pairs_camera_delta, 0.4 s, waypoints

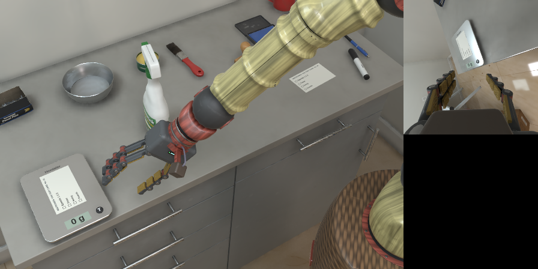R -164 100 1065, -67 55 50, 73 38 57, 82. Camera 1019, 0 -66 -75

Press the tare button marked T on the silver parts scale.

position x=+2 y=+1 z=+0 rotation rx=+0.0 ry=+0.1 rz=-0.1 grip=+50
